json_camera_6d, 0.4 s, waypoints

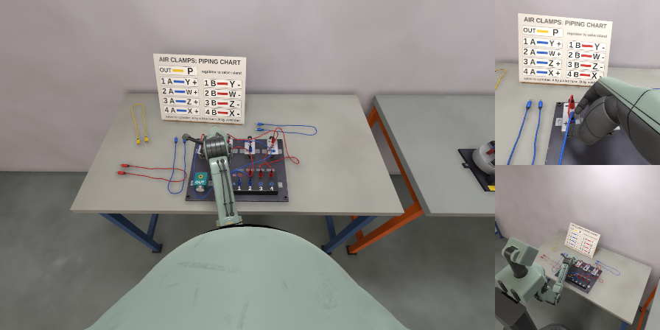R -177 -78 933, -47 33 82, 35 -78 52, 13, tips 19 33 148, 21 79 150, 8 53 85, -13 49 79. Base. Head 0 56. Camera 811, 0 -56 -83
{"arm": {"position": [-0.177, -0.078, 0.933], "rotation": [-0.808, -0.534, -0.248, 0.353, -0.776, 0.523], "gripper": 0.013, "thumb": [0.019, 0.033, 0.148], "index": [0.021, 0.079, 0.150], "middle": [0.008, 0.053, 0.085], "ring": [-0.013, 0.049, 0.079]}, "base": [0.000, 0.000, 0.000], "head": [0.001, 0.977]}

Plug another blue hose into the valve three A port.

{"arm": {"position": [-0.150, -0.114, 0.861], "rotation": [-0.809, -0.534, -0.247, 0.353, -0.776, 0.523], "gripper": 0.012, "thumb": [0.019, 0.034, 0.149], "index": [0.020, 0.078, 0.150], "middle": [0.008, 0.052, 0.090], "ring": [-0.013, 0.049, 0.079]}, "base": [0.000, 0.000, 0.000], "head": [0.001, 0.977]}
